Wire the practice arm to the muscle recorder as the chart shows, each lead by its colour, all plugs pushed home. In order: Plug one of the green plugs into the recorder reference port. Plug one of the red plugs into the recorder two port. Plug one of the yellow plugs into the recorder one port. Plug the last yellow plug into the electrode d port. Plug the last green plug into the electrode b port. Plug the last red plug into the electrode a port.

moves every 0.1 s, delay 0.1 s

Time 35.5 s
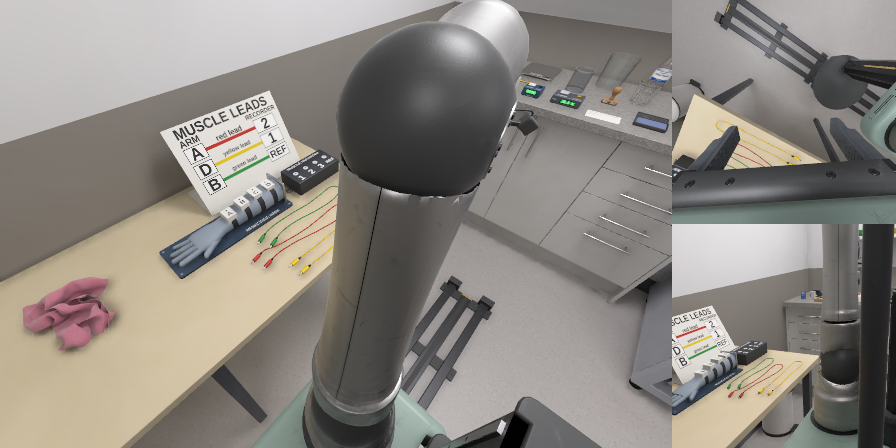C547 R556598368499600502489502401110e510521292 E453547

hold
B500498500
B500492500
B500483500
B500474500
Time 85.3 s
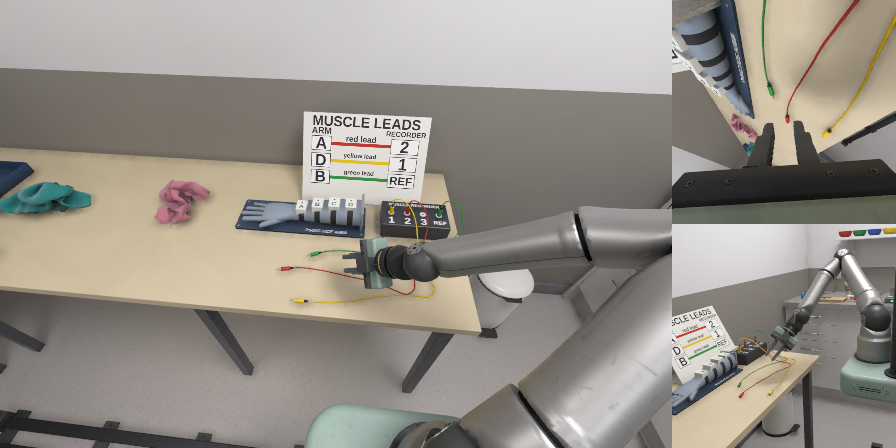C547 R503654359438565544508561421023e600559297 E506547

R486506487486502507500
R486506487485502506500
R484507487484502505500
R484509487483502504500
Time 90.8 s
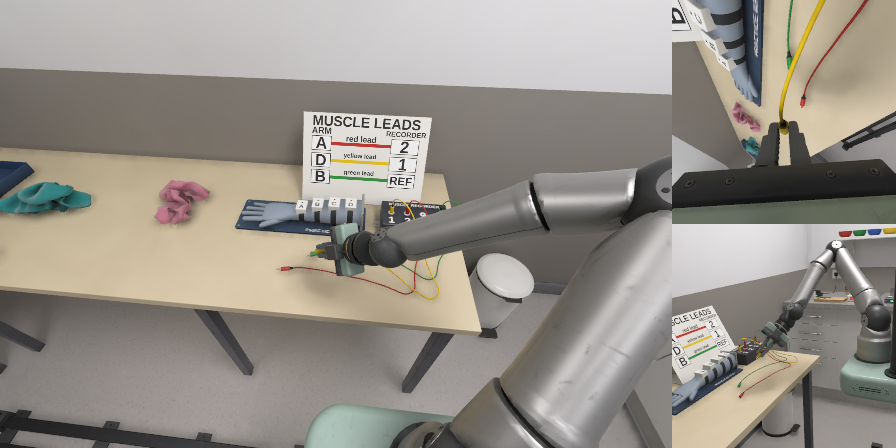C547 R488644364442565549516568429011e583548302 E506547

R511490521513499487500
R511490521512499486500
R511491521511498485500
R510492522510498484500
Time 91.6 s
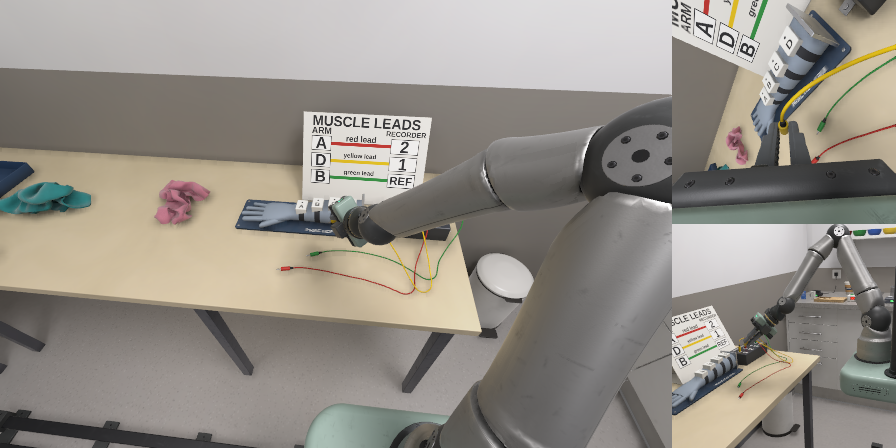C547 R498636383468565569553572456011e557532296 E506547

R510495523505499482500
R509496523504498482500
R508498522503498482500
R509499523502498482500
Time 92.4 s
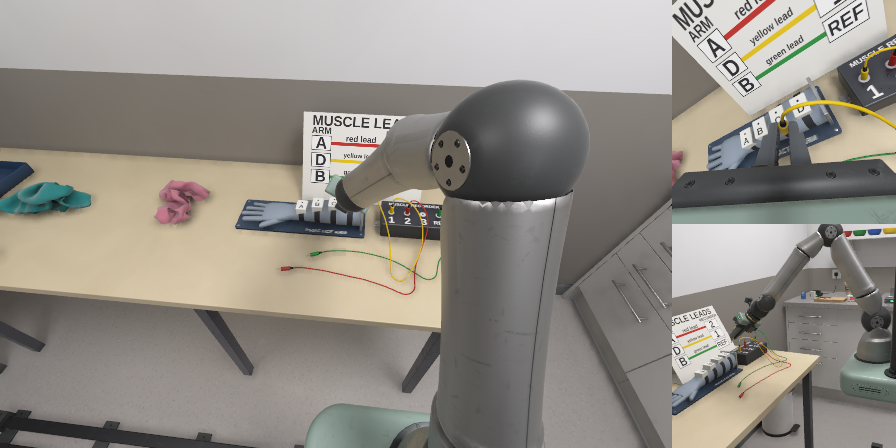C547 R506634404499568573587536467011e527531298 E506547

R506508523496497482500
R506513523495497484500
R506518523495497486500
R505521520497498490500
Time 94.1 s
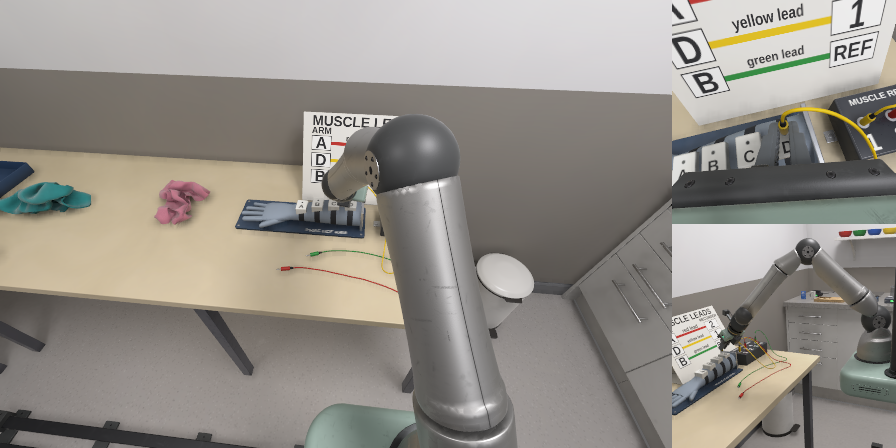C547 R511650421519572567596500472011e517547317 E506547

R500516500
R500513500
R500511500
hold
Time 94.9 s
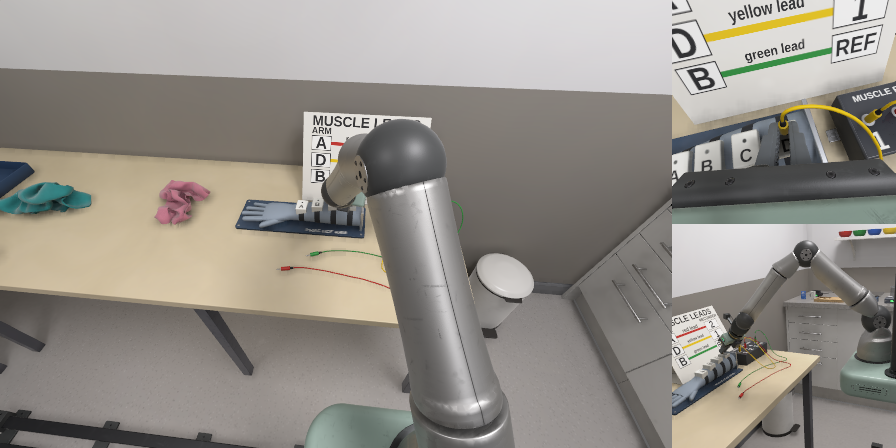C547 R511653421520571568596500472011e515548319 E506547

hold
hold
hold
R501498500500500500514
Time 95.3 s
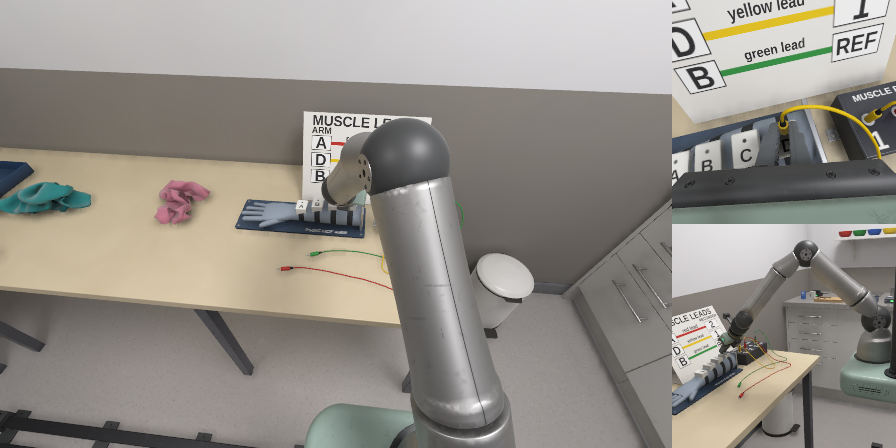C547 R511653421520572567596500472011e516548319 E506547

R500498500500500500510
hold
hold
hold
hold
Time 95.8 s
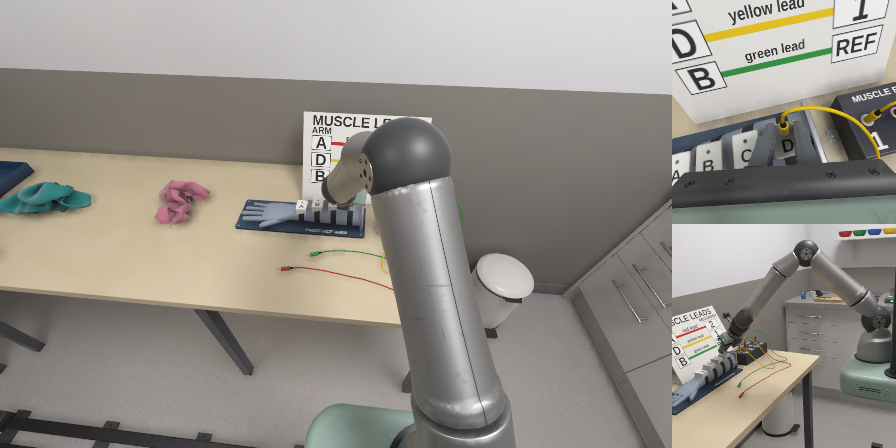C547 R511652421520572567596500472021e516548318 E506547

R498493492
R496485484
R495481479502500504500
R495484479503500509500
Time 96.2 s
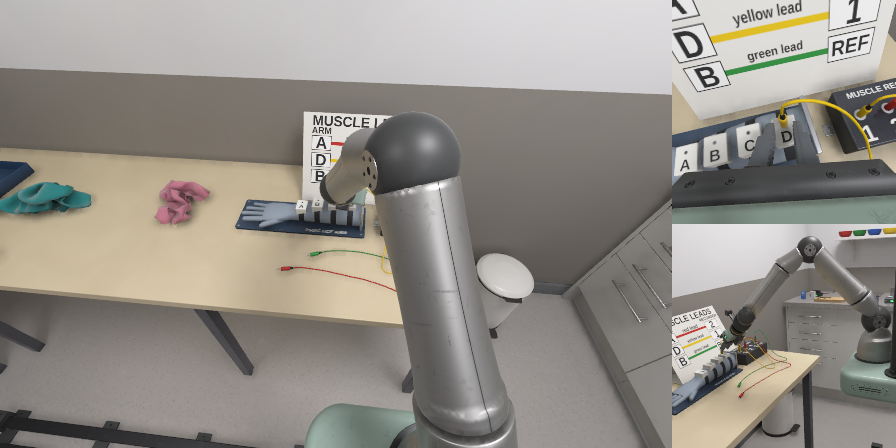C547 R510648417519572567596501472021e517545315 E506547

R496489483504501513500
R497495487504501516500
R498500489503501517500
R498500489502501518500
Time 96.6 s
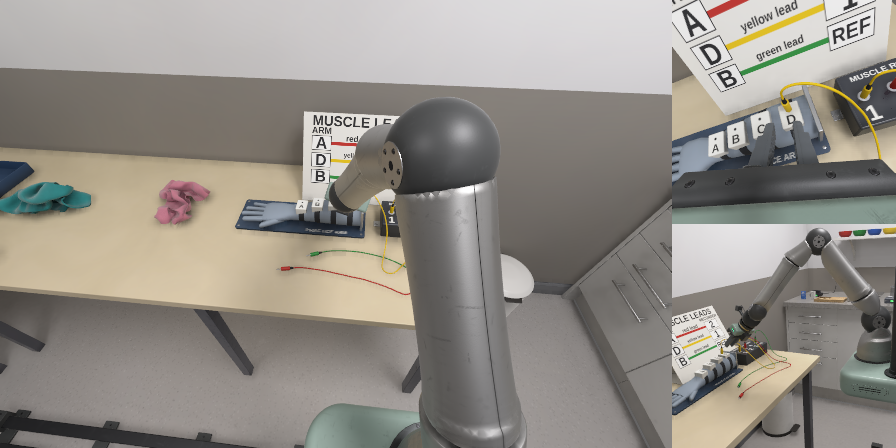C547 R508644409505570571593522472021e520538307 E506547

R497500490501500519500
R497500491500499519500
R497501490498499519500
R496503490497500519500
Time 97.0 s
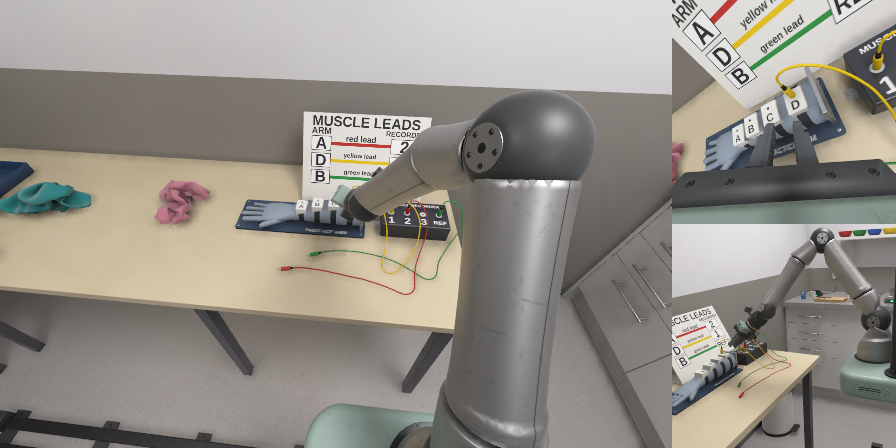C547 R507644405486568572583548472021e540537308 E506547

R496504491496500519500
R496504492494499519500
R496504492493499517500
R496505493493499516500
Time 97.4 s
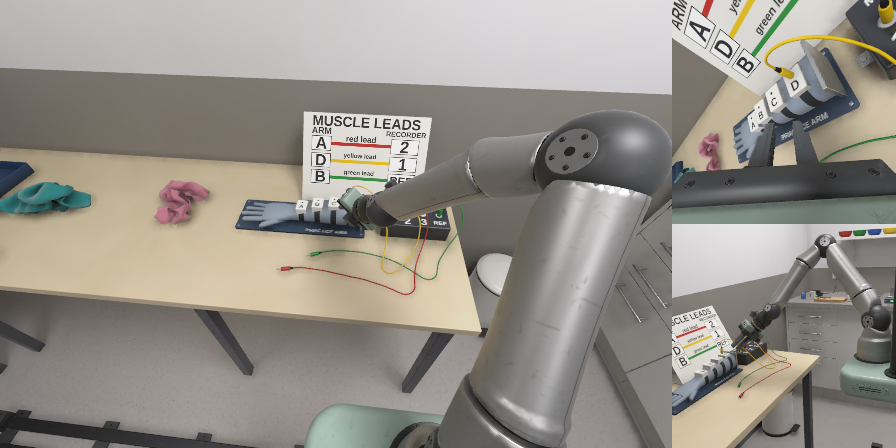C547 R505646401467566567567567468021e561542310 E506547

R496506493492499515500
R498506494490499515504
R496506494490499514500
R497507494489499513500
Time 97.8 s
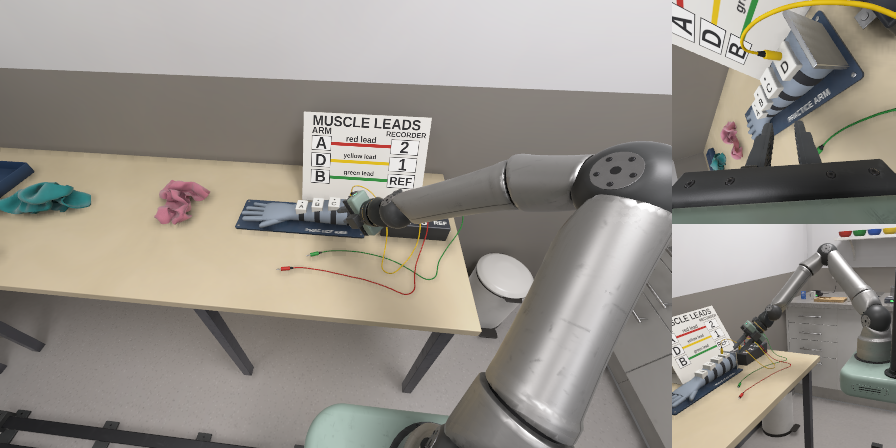C547 R503648397451565558551576459025e578551311 E506547

R496507494488499512500
R496507495488499511500
R497508495487499510500
R497508495486499509503
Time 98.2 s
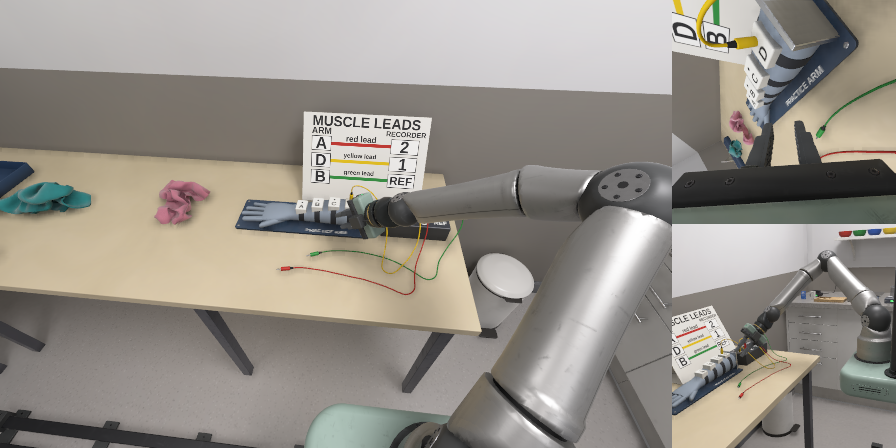C547 R501651395438564546538575445025e586559313 E506547

R496508495485499508500
R496507496485499508496
R496508496485499507500
R497508496484499505500
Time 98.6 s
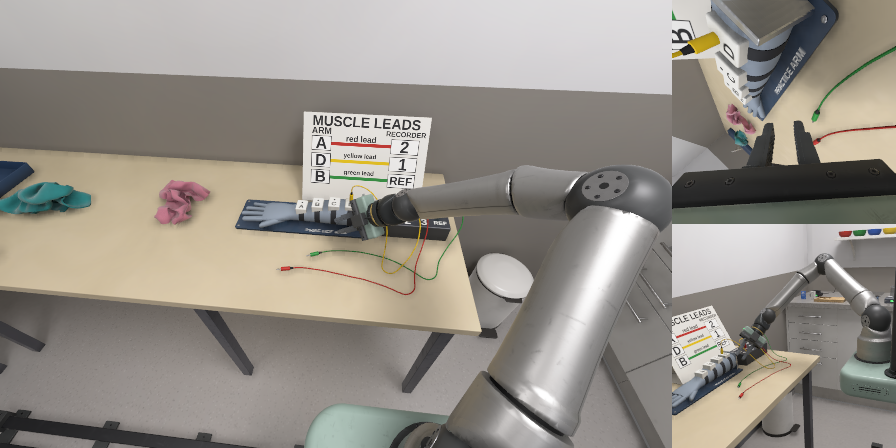C547 R500654393429564530529565430023e585563316 E506547

R496508496484499504500
R496508496484500503500
R496509497483500502500
R495509497483499501500
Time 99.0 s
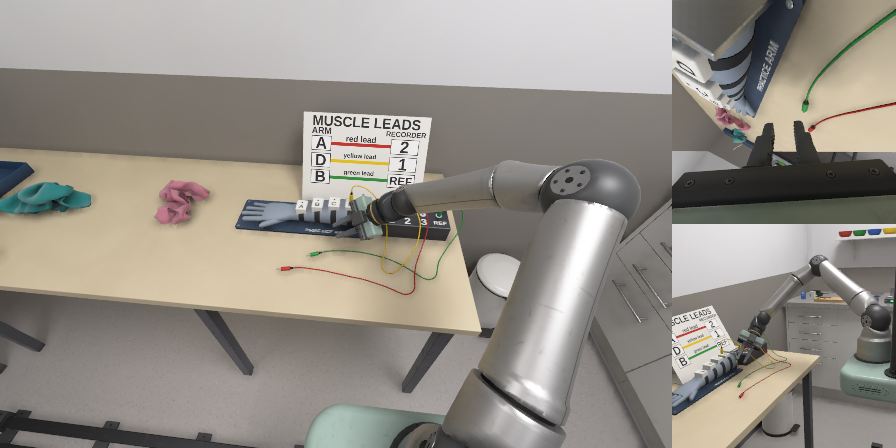C547 R498658391425565513526547416023e580564322 E506547

R495509497482499500500
R495509497482500498500
R495510498482500497500
R495510498482500496500
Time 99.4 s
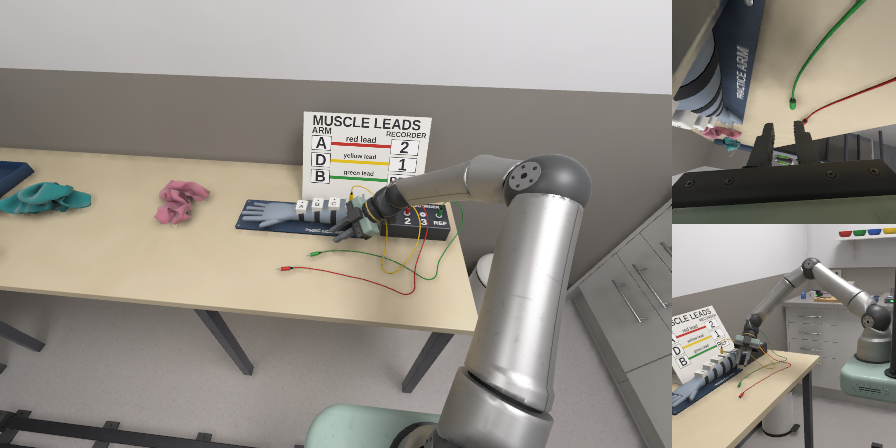C547 R496662390426567494527522406023e571566328 E506547

R496508498485500496500
R496505499490500497500
R498503500495500498500
hold
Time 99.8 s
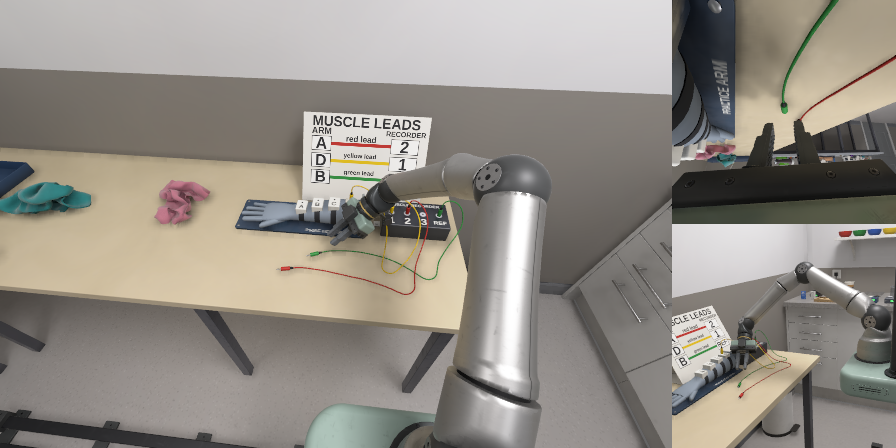C547 R494665389429568481527501404023e563570334 E506547

hold
hold
R494504498500499500500
R488510496
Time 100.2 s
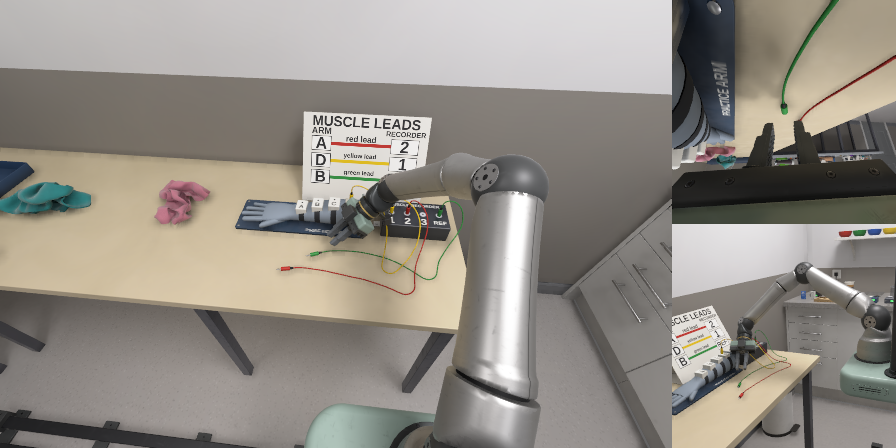C547 R494666389429568480527501404023e562570334 E506547

R481516494
R477519493499499500494
R478518494
R485516496500500500495
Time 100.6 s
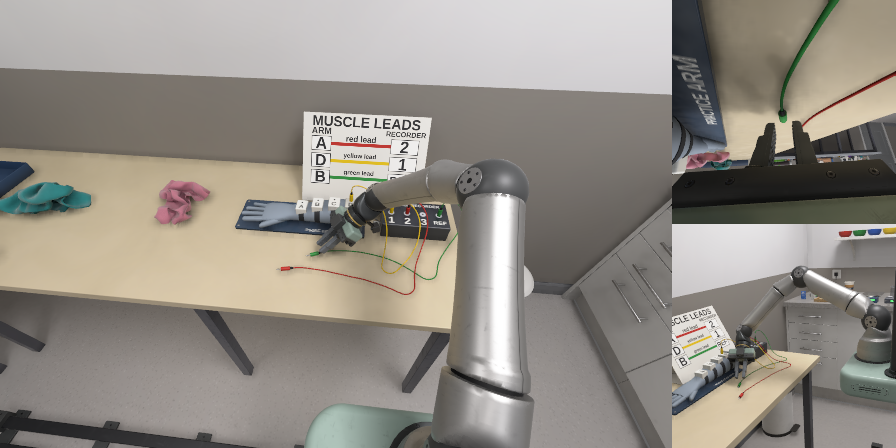C547 R485673387430568478529500404017e558574337 E506547

R491511496
R495507499
R498503500
R499501500
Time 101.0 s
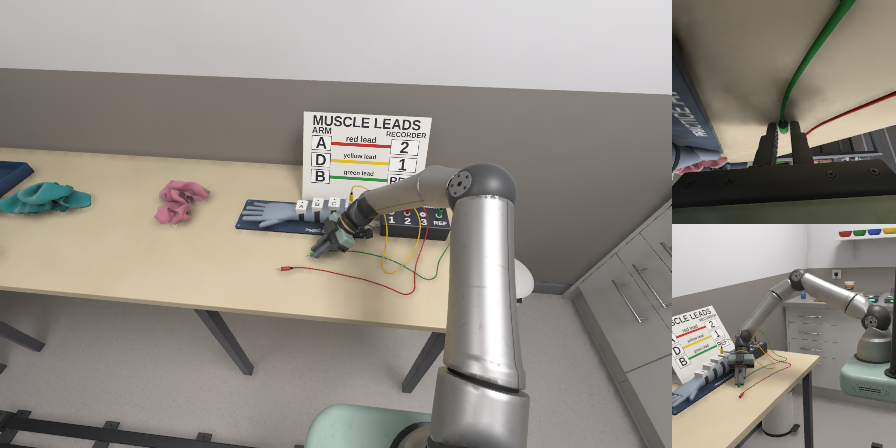C547 R481677386429568479529500404014e556577339 E506547

R500501500500500500486
hold
hold
hold
R501490499
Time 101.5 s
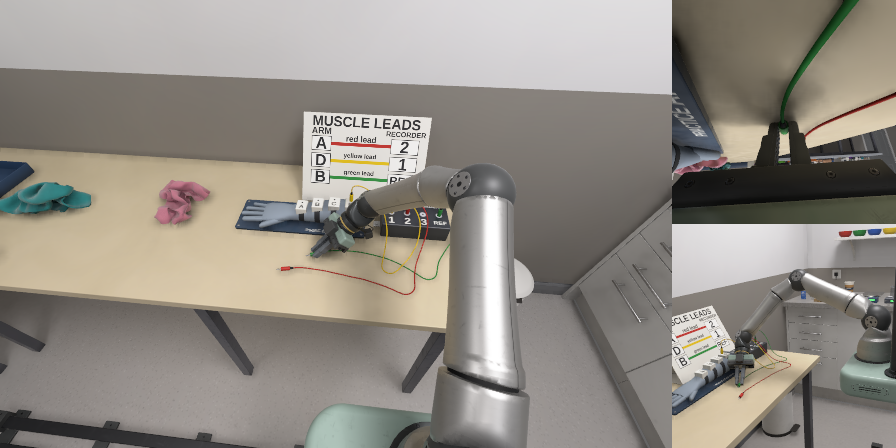C547 R481677386429567479529500404011e556578339 E506547

R503479498
R504474498
R504477498
R503486499
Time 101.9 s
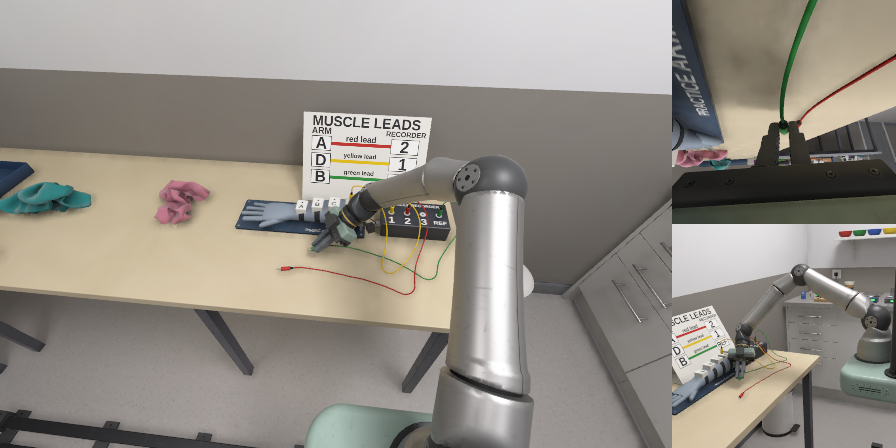C547 R483669385429568479529500404011e556572336 E506547

hold
R500500500
hold
R500499500501500500500
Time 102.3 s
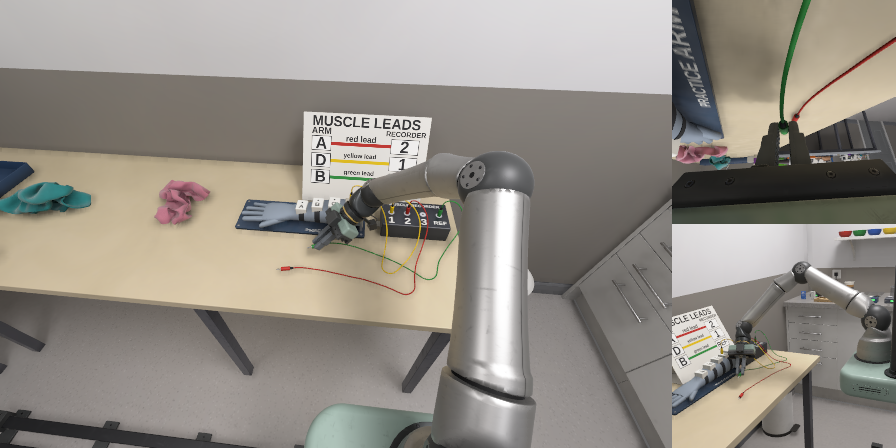C547 R483666385429567479529500404011e557569335 E506547

R500497500504500501500
R500493499508500503500
R500489499513500504500
R501486500516500504500e522489486
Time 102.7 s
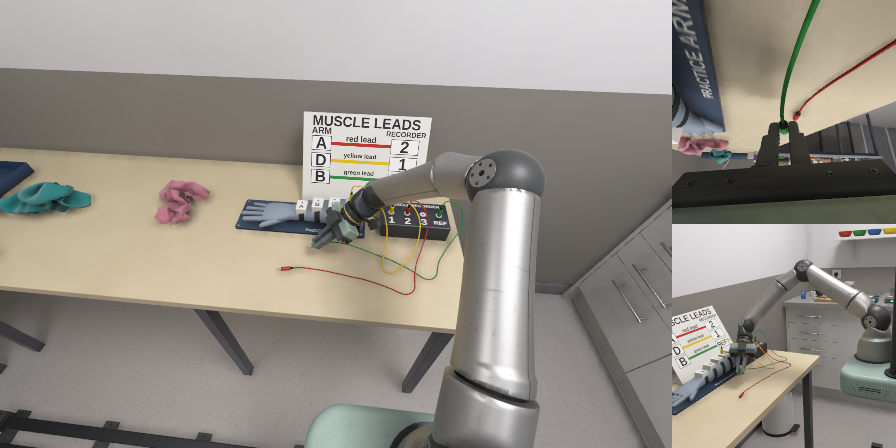C547 R483664384428567485529510405011e559568333 E506547

R501486502517501504500
R501485504517501503500
R501485505518500501500
R501486507518501500500
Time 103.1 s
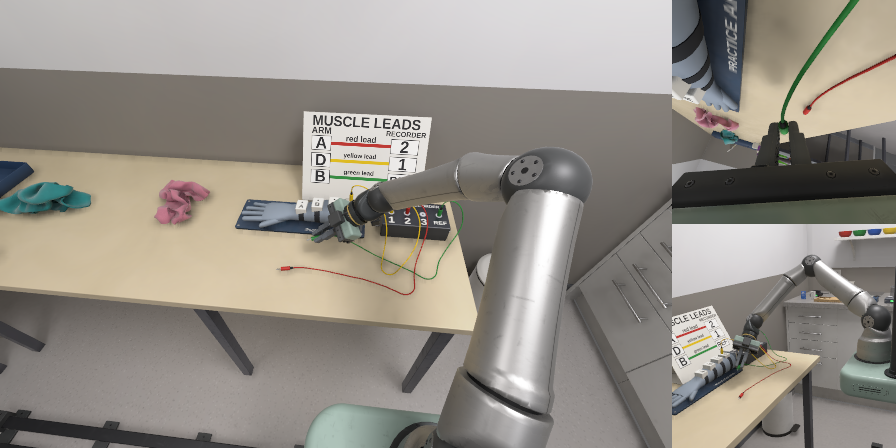C547 R483657386425566503527536411011e568563327 E506547

R502487508518501499500
R502487508518501498500
R502488509517501496500
R502488509517501495500
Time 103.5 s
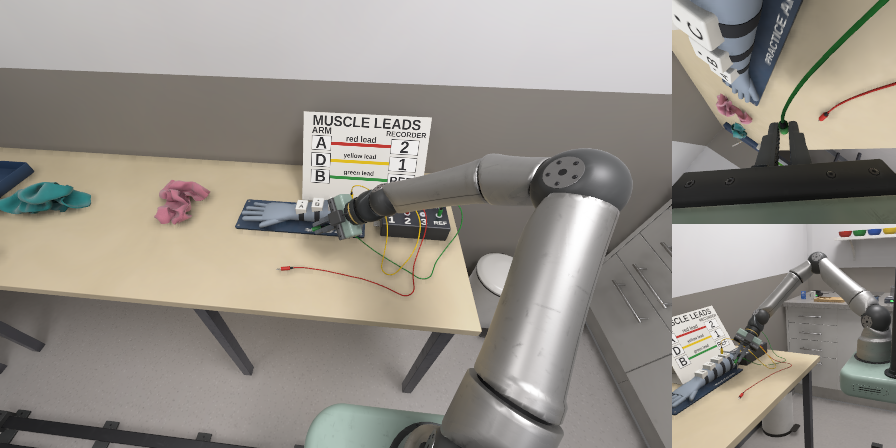C547 R484652389427564523528558424011e574560322 E506547

R501488510517501494500
R501488510516501492500
R501489510515501491500
R501490511515501490500
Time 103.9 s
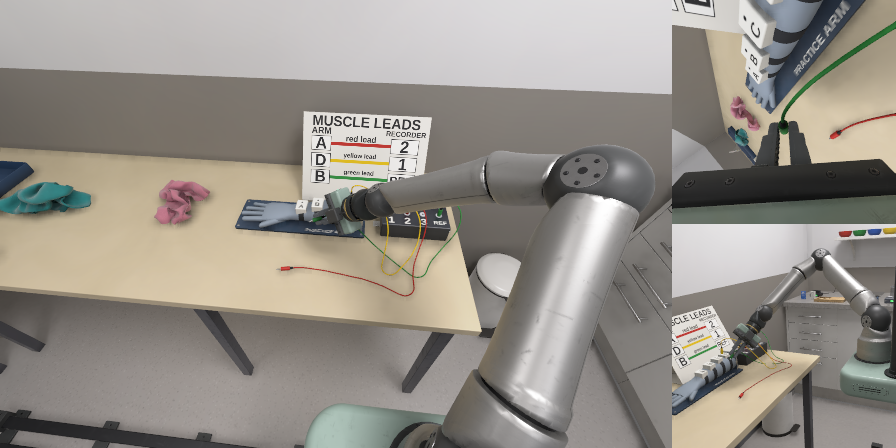C547 R485646394435564540534572440011e576557318 E506547

R501490511515501489500
R501491511514501488500
R501492511512501487500
R500492512511501486500
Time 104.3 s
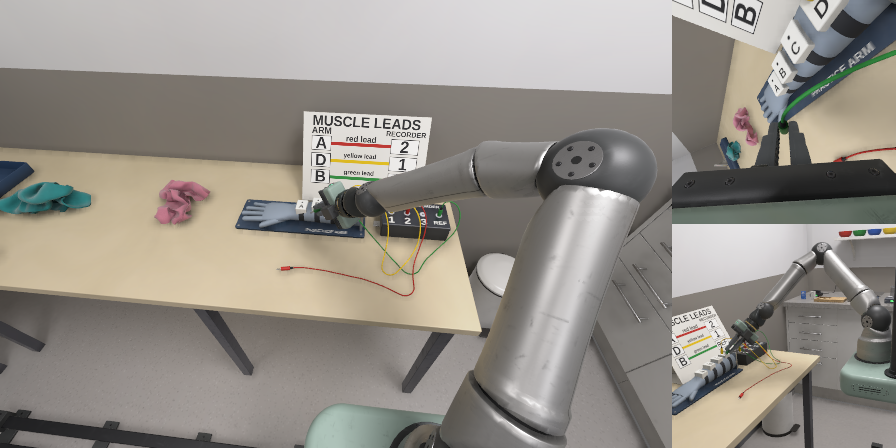C547 R486642399447565555547576456011e568550316 E506547

R500493512511501485500
R501494513510501485500
R500494513508501485500
R500495513507501484500
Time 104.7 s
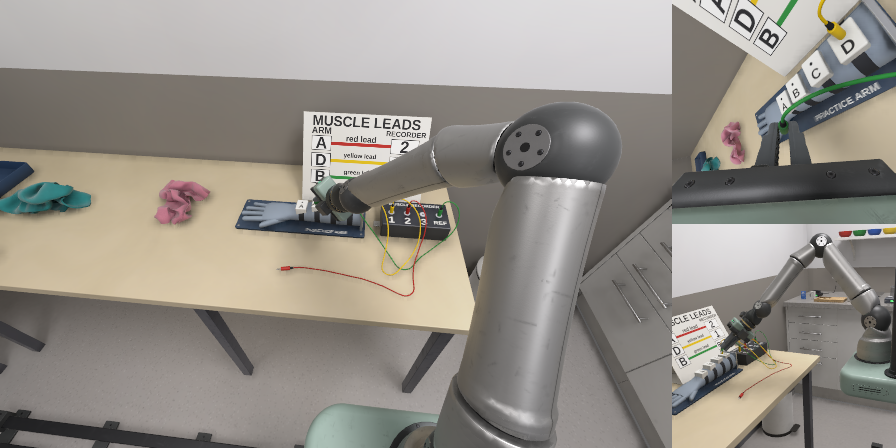C547 R486639404462566565563570467011e551541312 E506547

R500496512506501483500
R500497512505501484500
R499499511503501485500
R500501511502501486500
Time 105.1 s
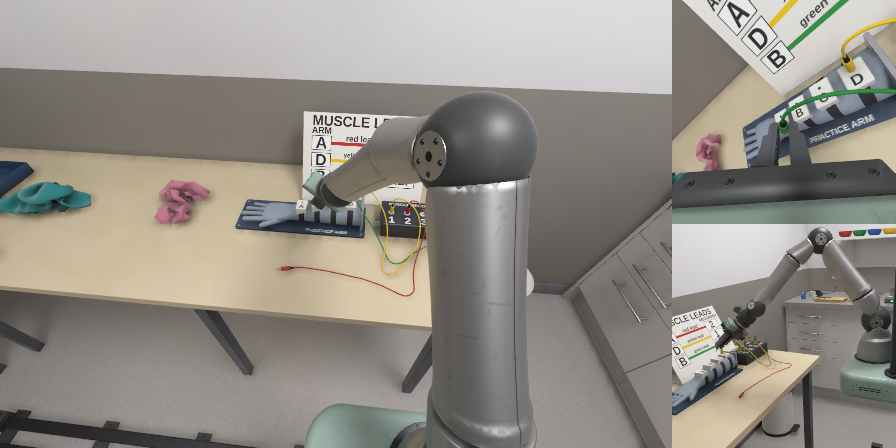C547 R486638410479567571579555471011e528537308 E506547

R499502510501501486500
R499504510500500486500
R498503510500500487500
R499504512500500486500
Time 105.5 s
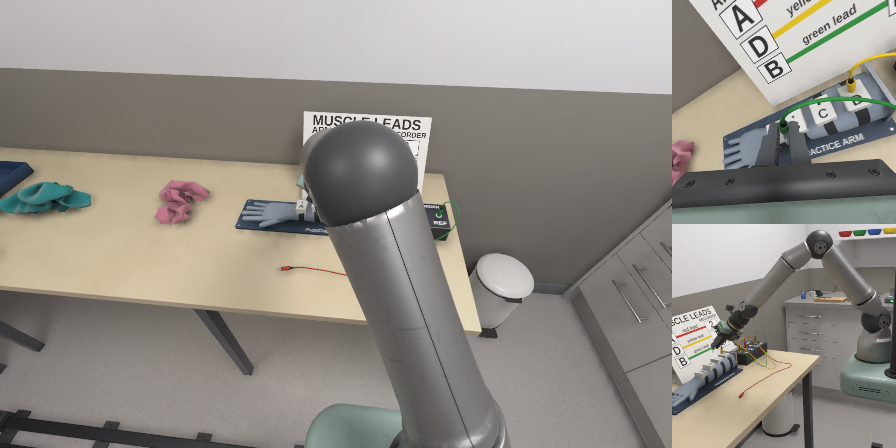C547 R485638415493570571588538472011e502541303 E506547

R498506513498500483500
R497509514497500481500e433553491
R497511513496499482500e448555497
R500515512495499485500e467546504
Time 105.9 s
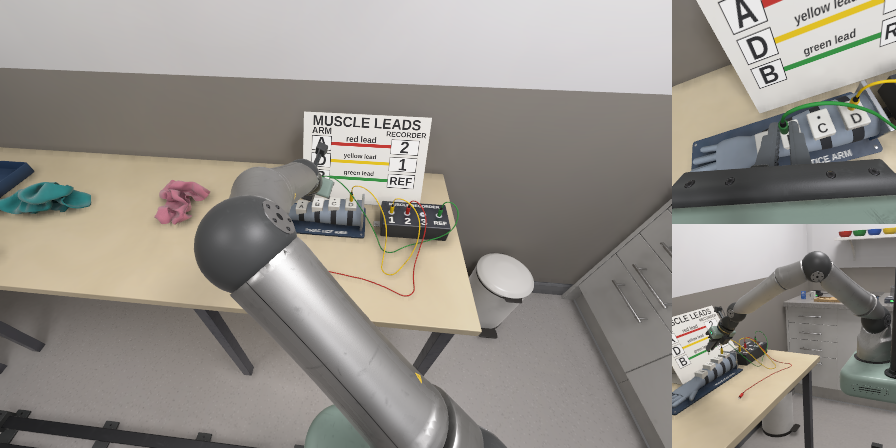C547 R484642420511572568595513472011e475558298 E506547

R501517511497500490500e484532509
R501514508e494518508
R501507503499500499500e499507504
Re501500501
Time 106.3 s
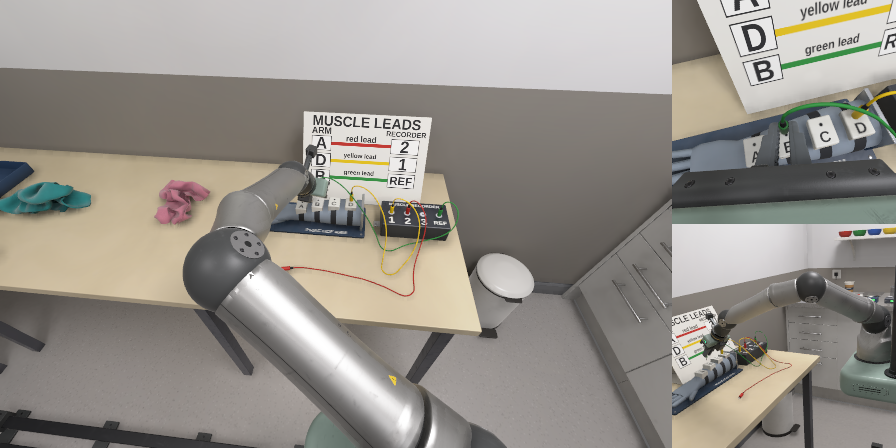C547 R484648424519573565596500472011e465573301 E506547

R500500500500500500500
R500500500
R500502500
R501505500
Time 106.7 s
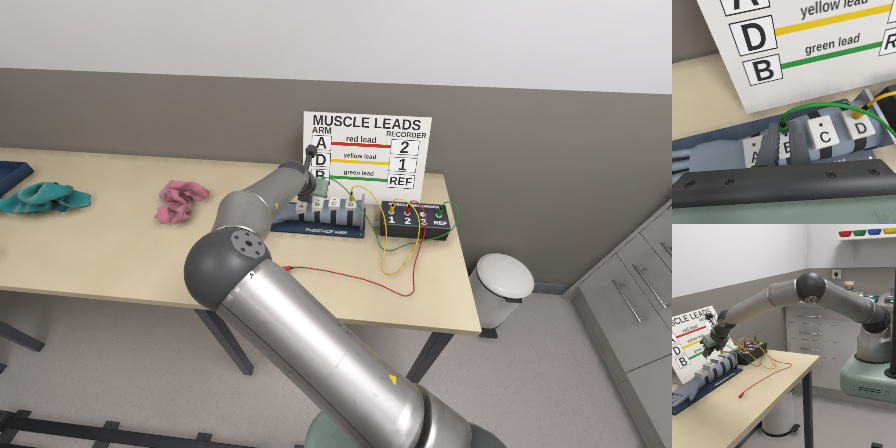C547 R484648424519573565596500472011e465573301 E506547

R501509500
R500511500
R500512500
R501513500
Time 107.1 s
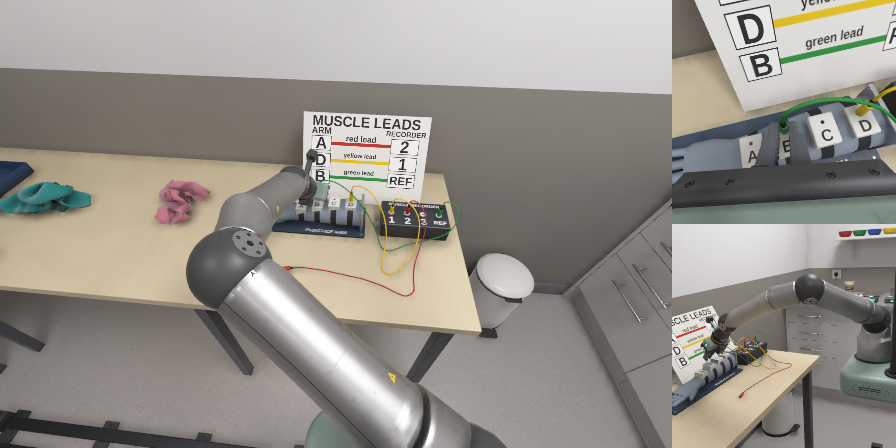C547 R484652424519573565596500472011e465574302 E506547

R500514500
R500514500
R500513500
hold
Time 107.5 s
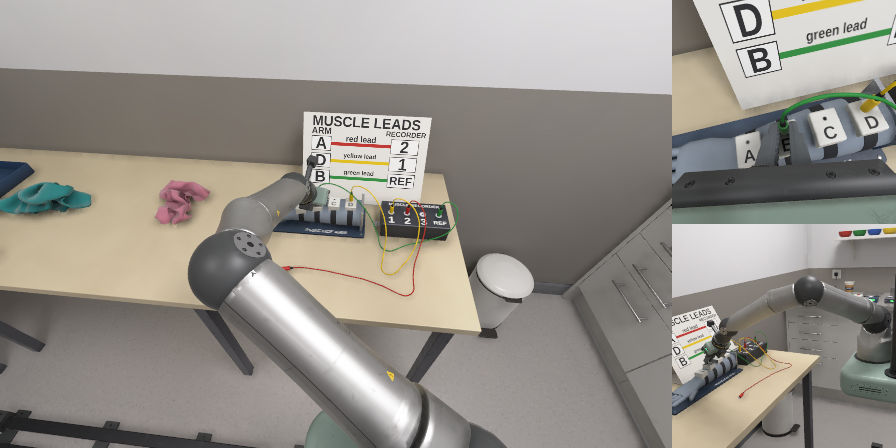C547 R484655425519572566596500472011e465576303 E506547

hold
R500504500
R500500500
R500499500
hold
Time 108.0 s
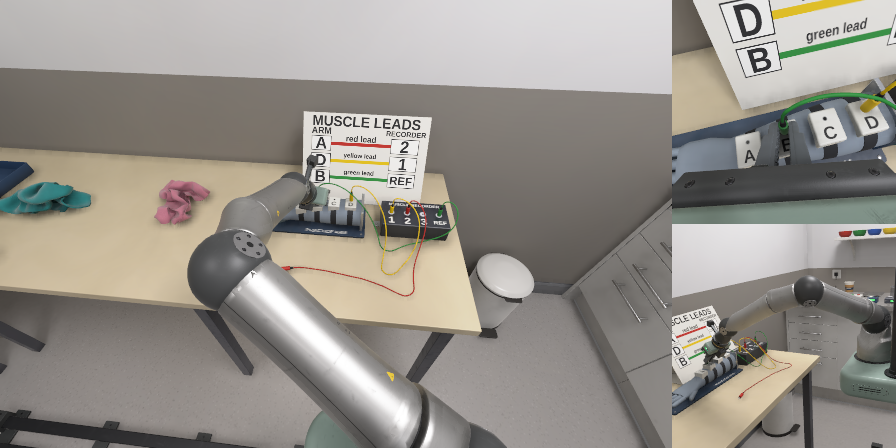C547 R484655424519573566596500472011e465576303 E506547

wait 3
R500498500
hold
hold
R500498500501500500515
R500498500501500500510
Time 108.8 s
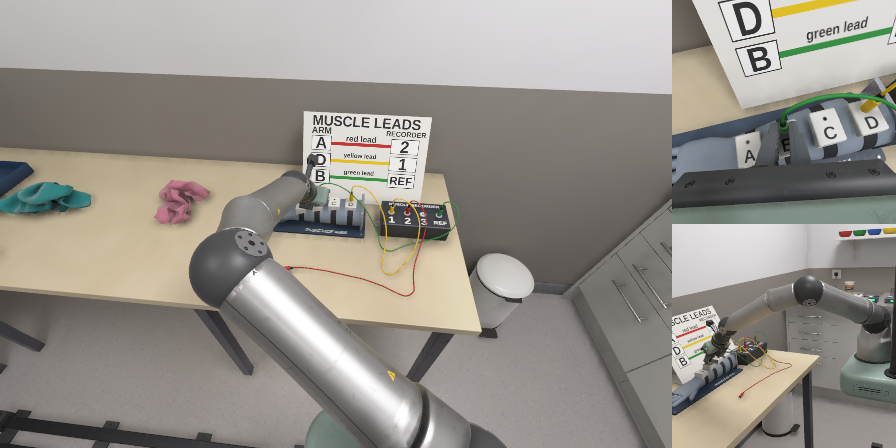C547 R484655424519574565596500472011e465576303 E506547

hold
hold
hold
hold
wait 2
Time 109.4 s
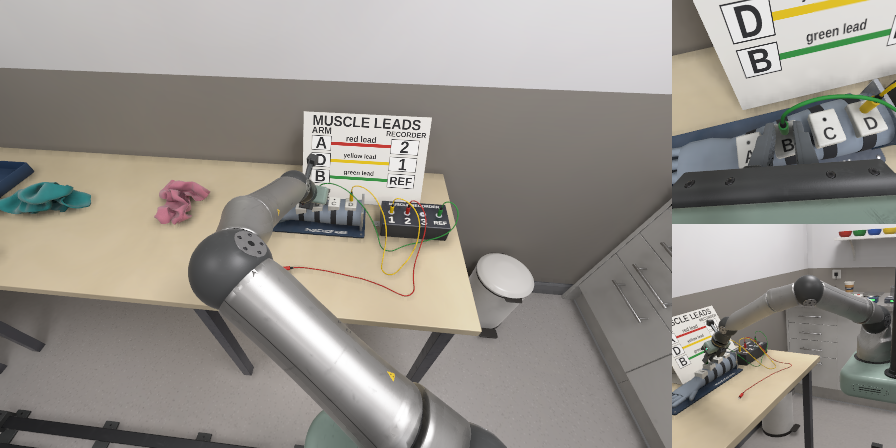C547 R484654424519573566596500472021e465576303 E506547

R500501500
hold
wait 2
R498492493
R496484484500500501500
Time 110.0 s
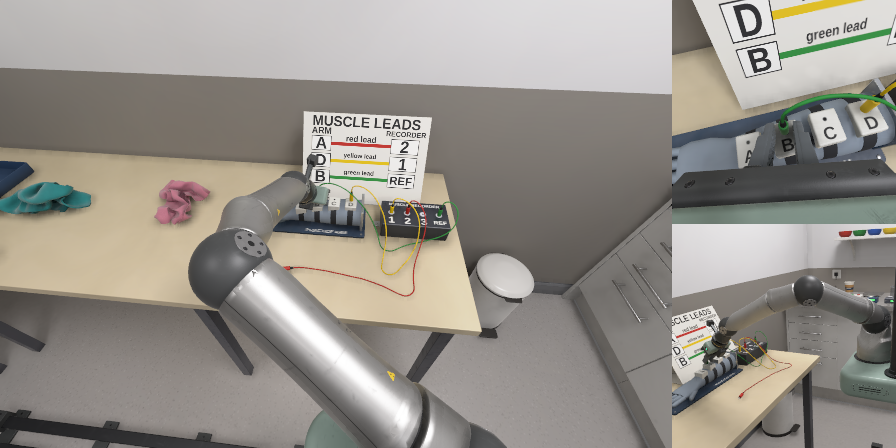C547 R484654424519573565596500472021e465576303 E506547

R495481477501501504500
R495482476503502508500
R496488479505502513500
R498495484505502516500
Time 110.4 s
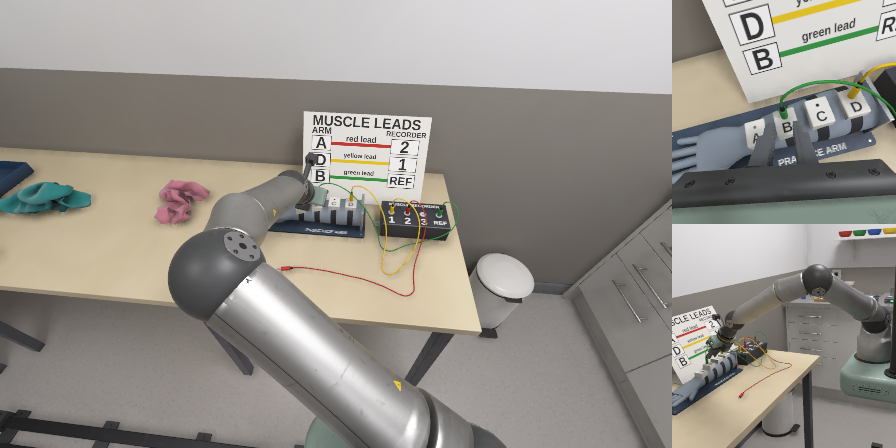C547 R482647416515573567595507471021e466565295 E506547

R500499487503502516500
R500499487502502515500
R500499487502502516500
R499498487501501517500e569472522
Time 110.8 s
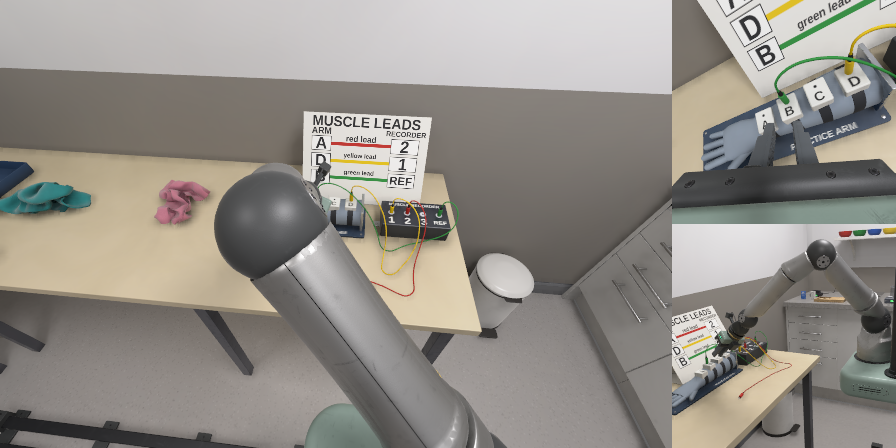C547 R482646409501570571590531469021e486547297 E506547

R499497487500500517500e560482517
R497500486499500518500
R499502487497501518500
R499502486495501518500
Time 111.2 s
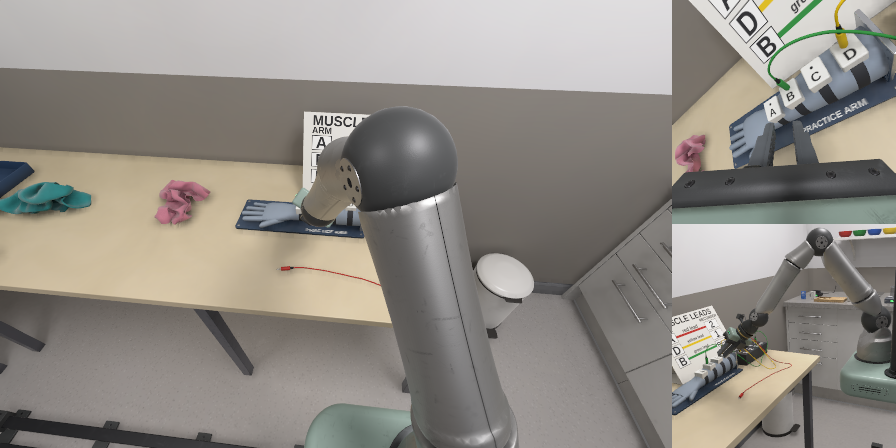C547 R481645403484567572578554468021e514538305 E506547

R499504485494500518500
R500504487494500518500
R500505488493501517500
R499505488492500515500
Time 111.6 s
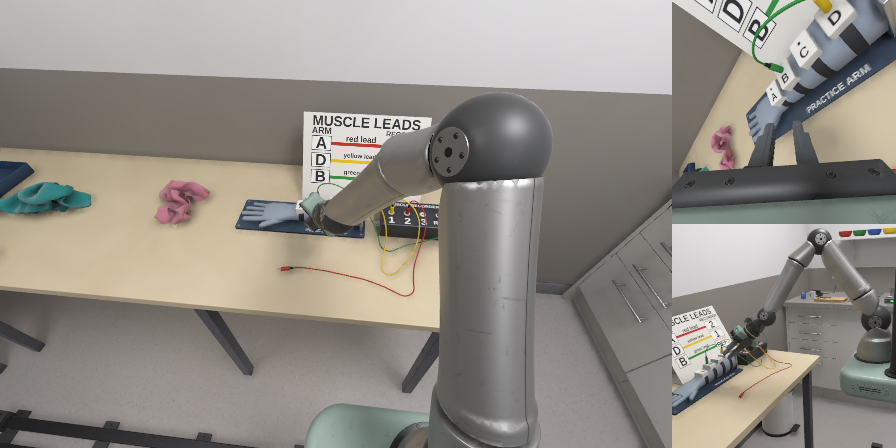C547 R481646397467565568560570462021e535538310 E506547

R499506487490500515505
R500506488489500515500
R500506488489500514500
R500507489489500513497
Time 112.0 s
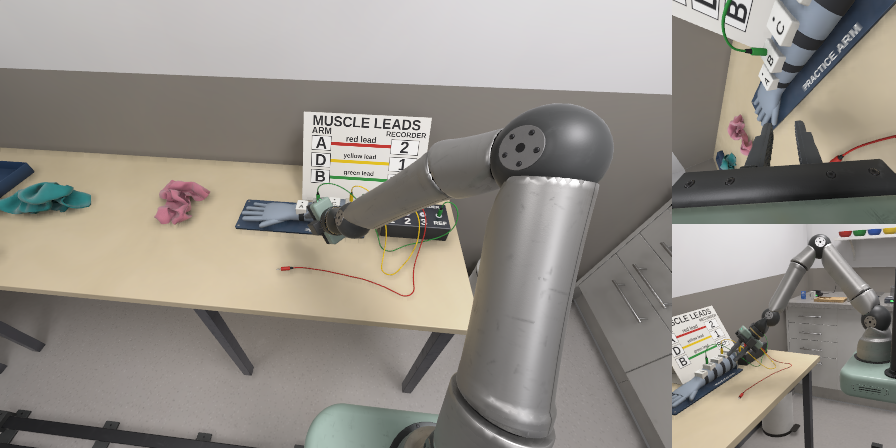C547 R480648391453565560543576452026e553543314 E506547

R499507488488500512500
R499507489487500511500
R498507489487500510500
R498508489486500510500
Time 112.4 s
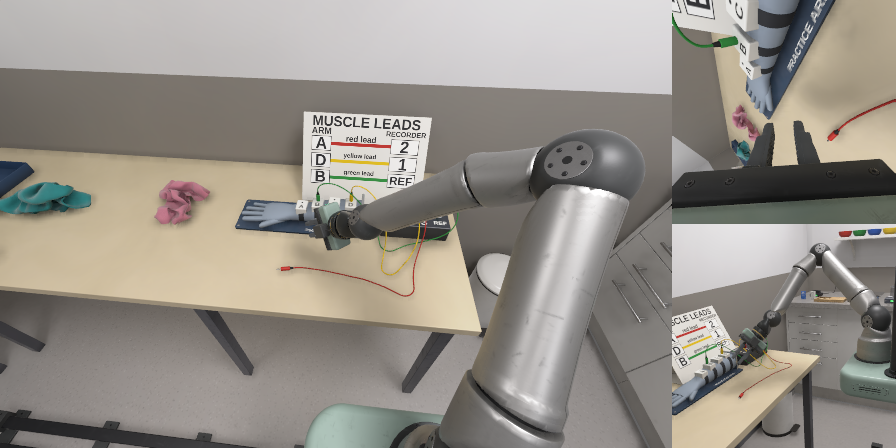C547 R480650386441564549528573438023e569552318 E506547

R499507489485500509500
R499507490485500508500
R497508490484500507500
R497509491484500506500
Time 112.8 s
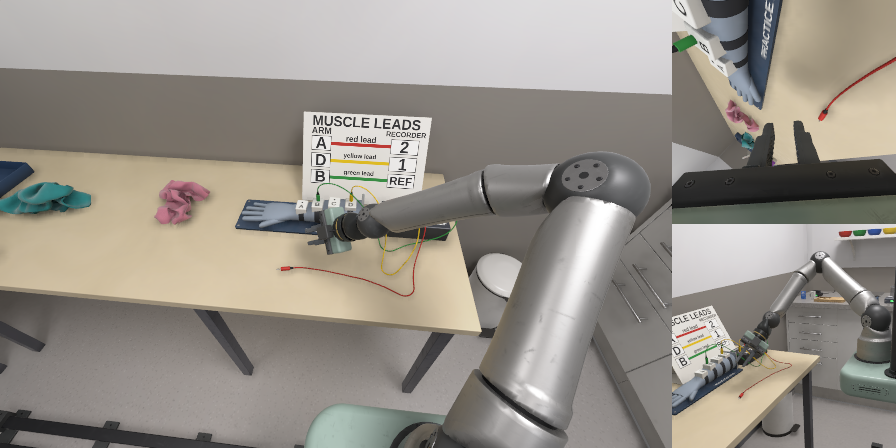C547 R479653381432565535518561423023e579561320 E506547

R497510492484500505500
R497510492484501504500
R496510493483501502500
R495510494483500501500
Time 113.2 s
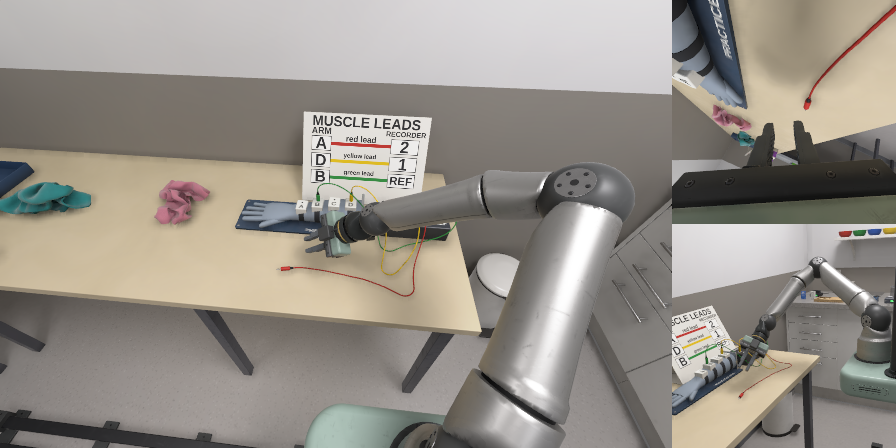C547 R478658377427565519513541410023e580566323 E506547

R494512494482500501500
R494512495482501499500
R494511496483501498500
R495509497487501498500
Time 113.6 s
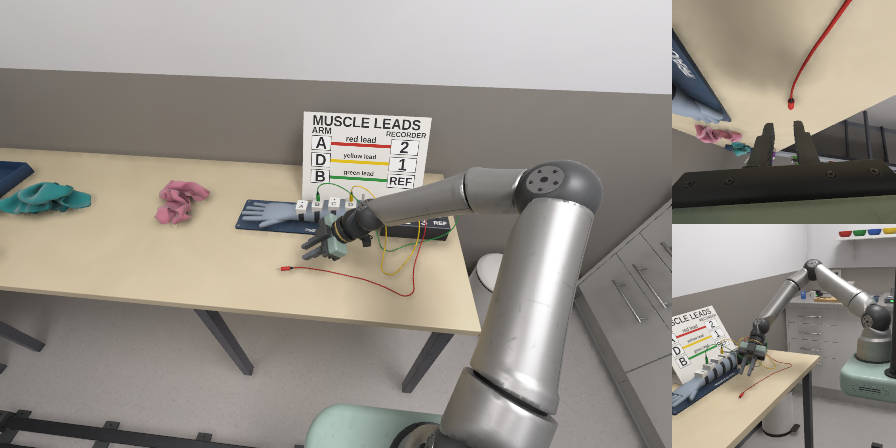C547 R475663375426567501512515402023e573568328 E506547

R497506499491501498500e491505507
R498502500496500499500e497503503
R500501500
hold
